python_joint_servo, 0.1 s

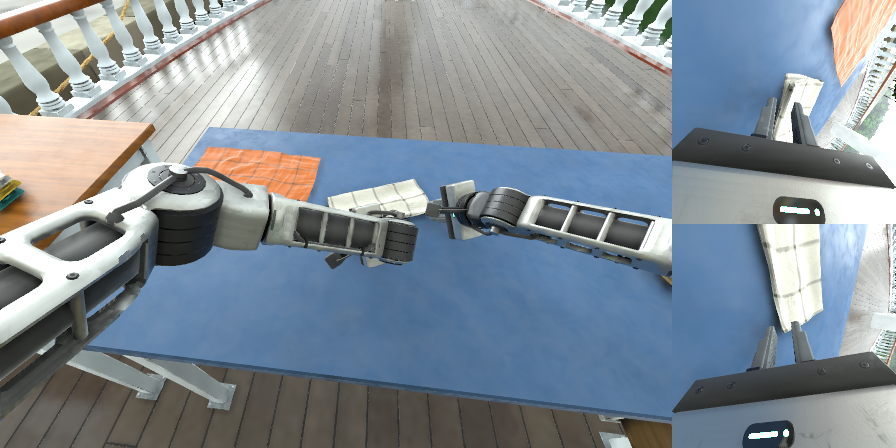R joints 53 54 -83 91 -147 31 -41, 559 -258 842, 67 18 -72, 70 18 69, 22. L joints 71 -10 -114 67 35 -78 24, 507 -67 842, 67 18 -72, 70 19 69, 22. Torso joints 467. Base. Head -3 50. Camera 117 -4 1336, 64 -3 -77, -5 -100 0
right.servo_j([0.925, 0.937, -1.441, 1.581, -2.563, 0.548, -0.723])
right.gripper.move(0.022)
left.servo_j([1.239, -0.179, -1.987, 1.175, 0.607, -1.359, 0.422])
left.gripper.move(0.022)
torso.move(0.467)
base.move(0.000, 0.000, 0.000)
head.move(-0.052, 0.873)

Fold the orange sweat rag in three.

right.servo_j([0.996, 0.967, -1.474, 1.632, -2.431, 0.625, -0.795])
right.gripper.move(0.026)
left.servo_j([1.270, -0.155, -1.934, 1.232, 0.674, -1.386, 0.381])
left.gripper.move(0.026)
